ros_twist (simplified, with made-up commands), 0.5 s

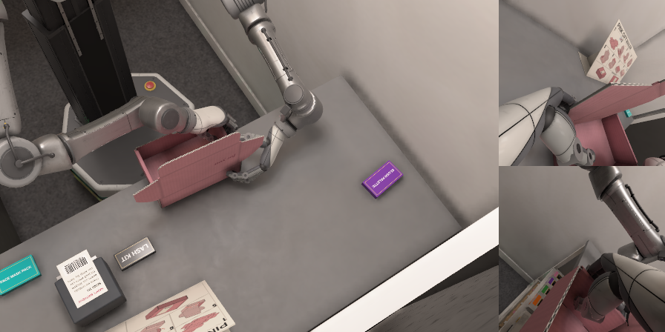R 507 0 890, 28 5 -96, 24 96 12, 16, tips 17 40 131, 25 72 135, 7 71 135, -11 71 131. L 587 -36 930, -70 -68 -23, -70 58 42, 64, tips 12 -10 134, 25 -90 135, 7 -91 135, -11 -92 131. Base. Camera 951 -451 2170, -23 32 -92, 74 68 5

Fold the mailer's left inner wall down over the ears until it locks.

right_twist: {linear: {x: 0.000, y: 0.000, z: 0.000}, angular: {x: 0.00, y: 0.00, z: 0.00}}
right_gripper: {position: 0.021}
right_thumb: {thumb_x: -0.003, thumb_y: -0.029, thumb_z: 0.009}
right_index: {index_x: 0.001, index_y: 0.024, index_z: 0.005}
right_middle: {middle_x: 0.000, middle_y: 0.017, middle_z: 0.004}
right_ring: {ring_x: 0.000, ring_y: 0.012, ring_z: 0.001}
left_twist: {linear: {x: 0.028, y: 0.010, z: -0.005}, angular: {x: 0.00, y: 0.00, z: -0.07}}
left_gripper: {position: 0.064}
left_thumb: {thumb_x: 0.000, thumb_y: 0.000, thumb_z: 0.000}
left_index: {index_x: 0.000, index_y: 0.000, index_z: 0.000}
left_middle: {middle_x: 0.000, middle_y: 0.000, middle_z: 0.000}
left_ring: {ring_x: -0.002, ring_y: -0.003, ring_z: 0.000}
cmd_vel: {linear: {x: 0.000, y: 0.000}, angular: {z: 0.000}}
